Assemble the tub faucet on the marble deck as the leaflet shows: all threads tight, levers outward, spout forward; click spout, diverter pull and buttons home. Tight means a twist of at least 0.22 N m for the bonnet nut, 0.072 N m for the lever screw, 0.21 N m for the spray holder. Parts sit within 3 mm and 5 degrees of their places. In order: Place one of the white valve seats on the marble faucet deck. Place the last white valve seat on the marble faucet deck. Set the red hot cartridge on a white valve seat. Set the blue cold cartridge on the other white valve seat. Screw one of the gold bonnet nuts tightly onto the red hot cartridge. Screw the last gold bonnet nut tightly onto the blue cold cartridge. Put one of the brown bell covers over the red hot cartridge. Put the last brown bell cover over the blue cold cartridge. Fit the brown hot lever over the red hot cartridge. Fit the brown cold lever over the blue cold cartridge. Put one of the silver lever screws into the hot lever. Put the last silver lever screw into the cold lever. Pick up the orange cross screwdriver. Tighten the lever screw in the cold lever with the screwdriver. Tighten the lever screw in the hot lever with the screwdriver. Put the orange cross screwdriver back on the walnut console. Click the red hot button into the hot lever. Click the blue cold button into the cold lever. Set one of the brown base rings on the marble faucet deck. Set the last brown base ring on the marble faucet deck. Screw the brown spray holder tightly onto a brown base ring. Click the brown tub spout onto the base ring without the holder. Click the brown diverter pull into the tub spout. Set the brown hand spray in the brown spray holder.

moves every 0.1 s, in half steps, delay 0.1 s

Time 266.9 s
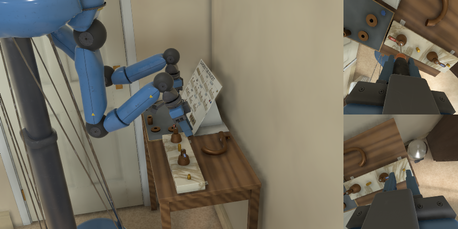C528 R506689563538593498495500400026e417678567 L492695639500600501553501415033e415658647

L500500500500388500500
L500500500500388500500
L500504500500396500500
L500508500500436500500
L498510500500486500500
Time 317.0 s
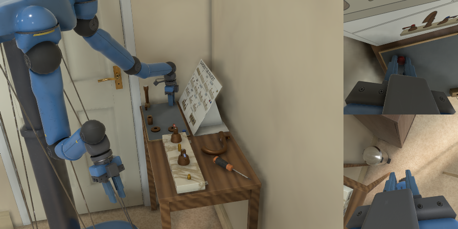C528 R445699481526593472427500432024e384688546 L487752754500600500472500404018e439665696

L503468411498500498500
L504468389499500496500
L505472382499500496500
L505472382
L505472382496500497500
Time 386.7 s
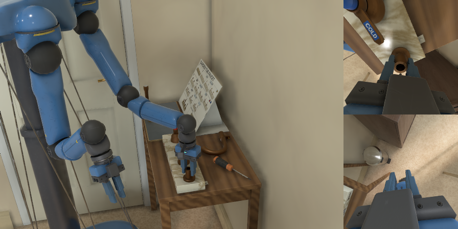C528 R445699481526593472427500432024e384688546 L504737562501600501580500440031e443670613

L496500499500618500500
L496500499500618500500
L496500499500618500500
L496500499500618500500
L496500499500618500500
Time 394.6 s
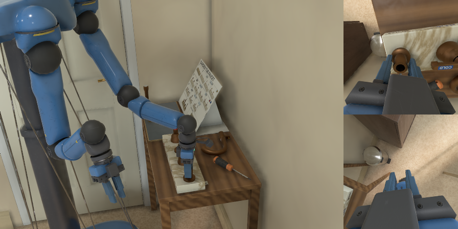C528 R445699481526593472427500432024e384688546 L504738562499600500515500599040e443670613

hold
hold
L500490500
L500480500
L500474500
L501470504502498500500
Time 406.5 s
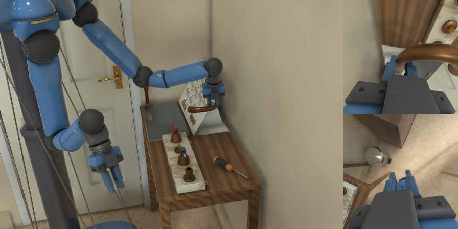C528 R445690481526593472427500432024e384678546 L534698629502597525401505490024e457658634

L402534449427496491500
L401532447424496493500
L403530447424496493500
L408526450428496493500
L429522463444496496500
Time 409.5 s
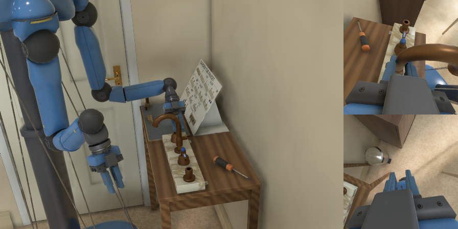C528 R445690481526593472427500432024e384678546 L496716614515562423402500480024e407679649

hold
hold
L498496502
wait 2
L498512500
L498526500
L500526502
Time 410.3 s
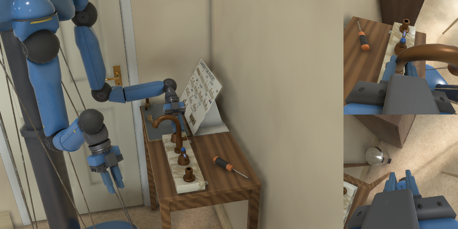C528 R445690481526593472427500432024e384678546 L495718614515562423402500480024e407679649

L500520502
L500514500
L498516500500500500500
L498522500
L498528500
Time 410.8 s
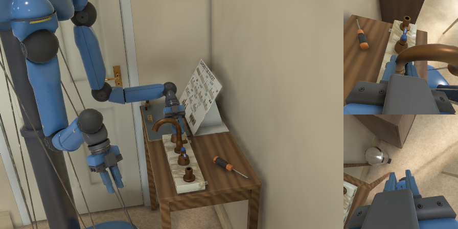C528 R444689481526593472427500432024e384678546 L495721615516561422402500480024e408678650

L500528500
hold
hold
L500512500
L500498500
L500494500
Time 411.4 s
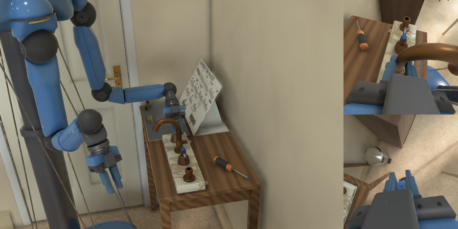C528 R444690481526593472427500432024e384678546 L495721614516560421402500480024e408678650

hold
hold
hold
hold
hold
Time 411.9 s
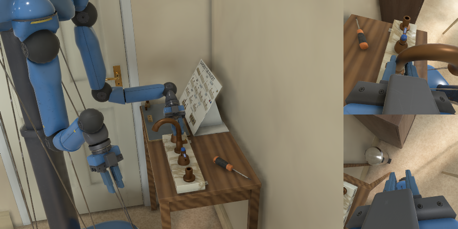C528 R445689481526593472427500432024e384679546 L495721614515561422402500480024e407679649

hold
L500498500502500500512
hold
hold
hold
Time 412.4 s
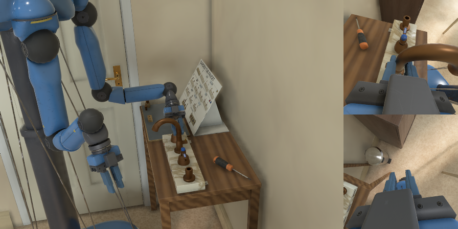C528 R445689481526593472427500432024e384678546 L495721614515561422402500480025e407678649

hold
hold
L497498504
L493484521
L490472539
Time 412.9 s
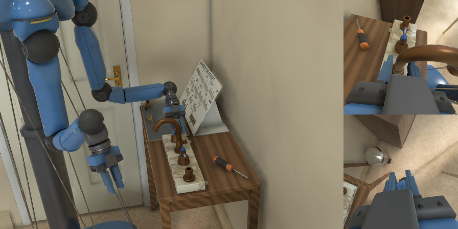C528 R445690481526593472427500432024e384678546 L495720615515561423402500480036e407678649

L492468541
L493472535
L495482521
hold
hold
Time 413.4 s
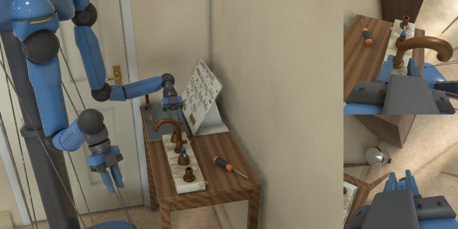C528 R444690481526593472427500432024e384678546 L493714624515561423402500480036e407679650

hold
hold
hold
L502500500
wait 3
L487508532506500499491
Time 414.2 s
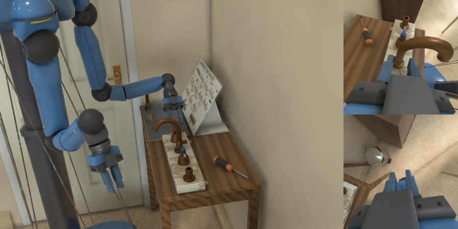C528 R445690481526593472427500432024e384678546 L494714624515561423402500480036e407679650

L472516567514502500500
L462522591522504501500
L458526607526504502500
L455526615528504502500
L453526612528504502500
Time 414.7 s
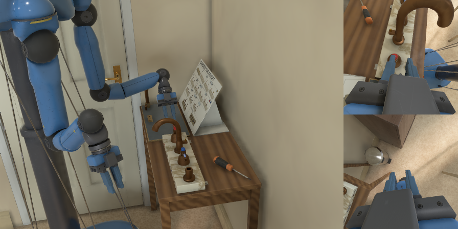C528 R444690481526593472427500432024e384678546 L485719646514574434402503483027e405679650

L453528612528504502500
L453528614528506504500
L454526617528506504500
L454524617528506504500
L454524617528506504500
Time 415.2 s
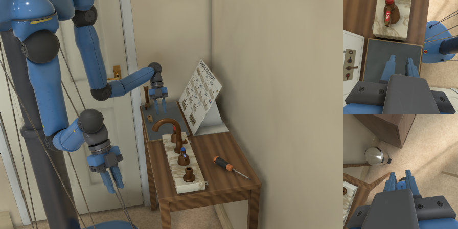C528 R445690481526593472427500432024e384678546 L473726677510588453401505488027e406678652

L452526616528506504500
L452526616528506504500
L452524616528506504500
L454522617528506504500
L454522617527506506500
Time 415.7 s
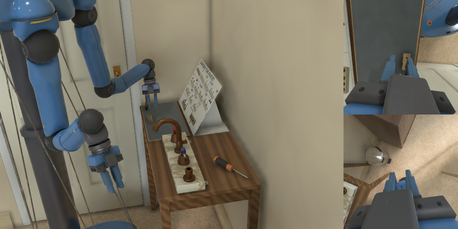C528 R445690481526593472427500432024e384678546 L460733709505597476400504495027e409678658

L454522617527506506500
L457522611528506504500
L465518590522504503500
L474510567516504504500
L485504536510502503500
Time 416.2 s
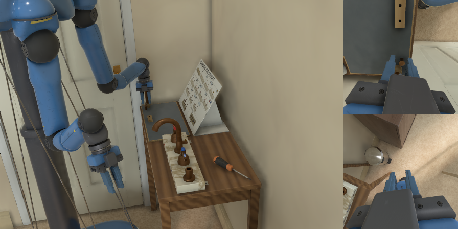C528 R445689481526593472427500432024e384678546 L450739737501600496400501500027e411676667

hold
L500500500502500500500
hold
L500504500
L500518500
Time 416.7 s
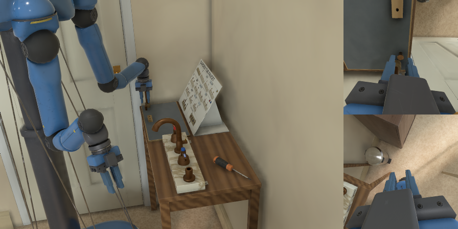C528 R445690481526593472427500432024e384678546 L449739740500600500400500501027e412676669

L500534500
L500538500
L500534500
L500522500
L500510500
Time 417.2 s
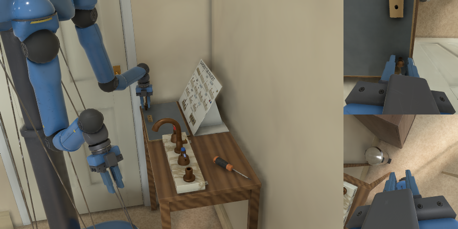C528 R445690481526593472427500432024e384678546 L449748740500600500400500501027e412676670

hold
hold
L498500500500500500473
hold
hold
hold
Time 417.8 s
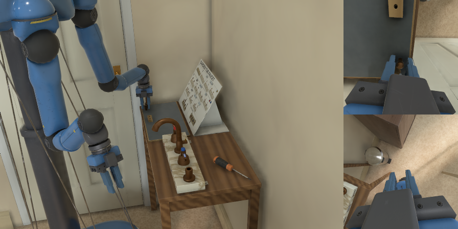C528 R445690481526593472427500432024e384678546 L448748740500600500400500501027e412675670

hold
hold
hold
hold
L515486478500490500500
L535472455500478502500
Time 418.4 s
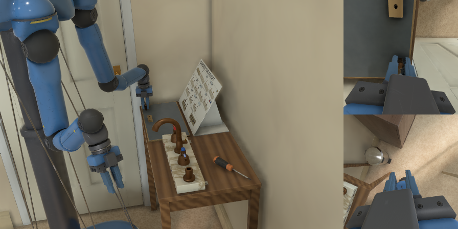C528 R445690481526593472427500432024e384678546 L448748740500600500400500501017e412675670

L551468431500468502500
L561470416500460502500
L566474409499456504500
L568474409497454504500
L568474409497454504500
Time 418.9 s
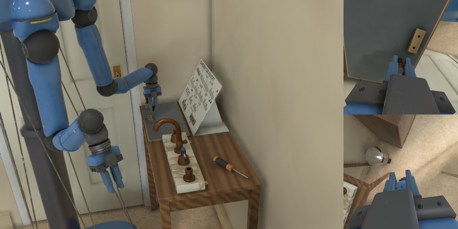C528 R445690481526593472427500432024e384678546 L462741720497600500405498470017e411677660

L568474409499454504500
L570474409500454502500
L570472409500456502500
L568472409499456504500
L568474407499454504500
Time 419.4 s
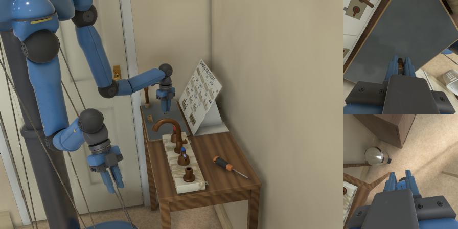C528 R445689481526593472427500432024e384678546 L481733695494600499427495432017e415677656

L570474409499454504500
L568472409501456504500
L566474407501456504500
L563476404501454504500
L553480399501454504500
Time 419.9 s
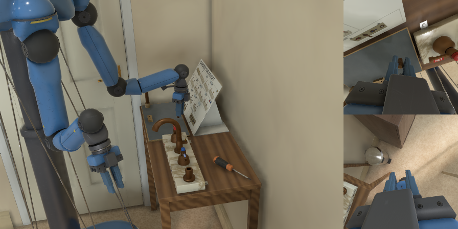C528 R445690481526593472427500432024e384678546 L499726669491600498462494408017e426675654

L542486391501454504500
L531492387501454504500
L519496386503454505500
L509498386503454505500
L500500391503458505500
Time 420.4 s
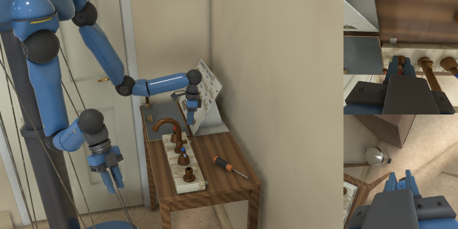C528 R445690481526593472427500432024e384678546 L509723639488599496505497400017e437671646

L495500412501466504500
L491500436501474504500
L495498467500486502500
hold
hold
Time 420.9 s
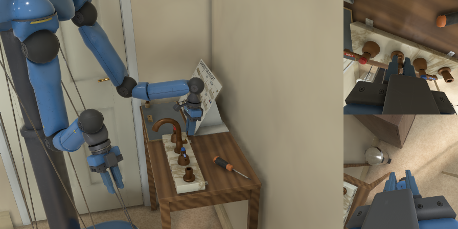C528 R445690481526593472427500432024e384678546 L508723618485599495533500406017e439670640

hold
L490506499
L480512497
L484510496
L492506499
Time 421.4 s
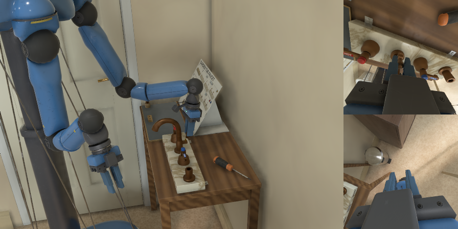C528 R445690481526593472427500432024e384678546 L506725618486599495533500406017e437671640

hold
L498502500
L498500498
L496500497
L496498499501500496500
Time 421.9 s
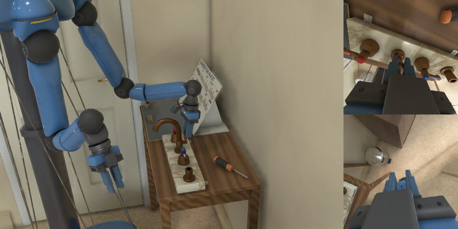C528 R445690481526593472427500432024e384678546 L505726618485599495533500406017e436671640

L496498499503500494500
L496498499503500492500
L496500499503500490500
L496500499504500488500
L498500500504500486500
